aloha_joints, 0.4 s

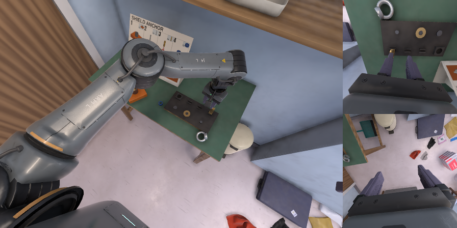R joints -26 130 18 106 -65 30 -53, 448 -437 333, 1 1 -100, 1 -100 -1, 94. L joints 93 2 -114 54 -73 16 135, 598 57 151, 0 1 -100, 16 99 1, 36. Torso joints 564. Base. Head 33 66. Camera 210 32 774, 34 22 -91, 54 -84 0
[1.619, 0.033, -1.983, 0.943, -1.267, 0.272, 2.356, 0.38, -0.455, 2.261, 0.315, 1.846, -1.137, 0.520, -0.919, 1.00, 0.564, 0.000, 0.000, 0.000, 0.576, 1.150]

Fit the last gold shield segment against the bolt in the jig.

[1.598, -0.101, -2.007, 0.744, -1.286, 0.336, 2.451, 0.38, -0.448, 2.263, 0.314, 1.846, -1.139, 0.526, -0.920, 1.00, 0.560, 0.000, 0.000, 0.000, 0.576, 1.149]
